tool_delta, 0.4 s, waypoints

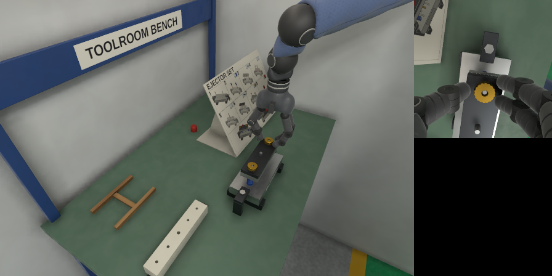R 197 510 632, 1 100 0, 90 -1 -43, 34, tips 0 -29 176, 15 28 178, -15 28 178. Base. Camera 655, -1 63 78, 100 1 0

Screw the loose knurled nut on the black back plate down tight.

R497500499500499409501t500500500i500500500m500500500 B500500500
